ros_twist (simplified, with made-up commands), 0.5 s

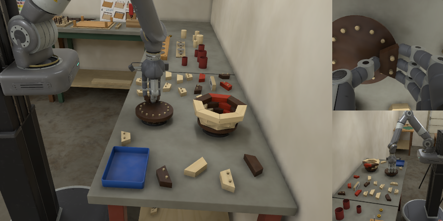R 464 116 86, -1 3 -100, -7 100 3, 28, tips 0 -25 175, 30 26 178, 0 26 178, -30 26 178. Base. Camera 394 -934 610, 11 86 -49, 99 -11 3

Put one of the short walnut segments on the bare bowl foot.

twist: {linear: {x: 0.000, y: 0.001, z: -0.026}, angular: {x: 0.00, y: 0.00, z: 0.00}}
gripper: {position: 0.013}
thumb: {thumb_x: 0.000, thumb_y: 0.000, thumb_z: 0.000}
index: {index_x: 0.000, index_y: 0.000, index_z: 0.000}
middle: {middle_x: 0.000, middle_y: 0.000, middle_z: 0.000}
ring: {ring_x: 0.000, ring_y: 0.000, ring_z: 0.000}
cmd_vel: {linear: {x: 0.000, y: 0.000}, angular: {z: 0.000}}
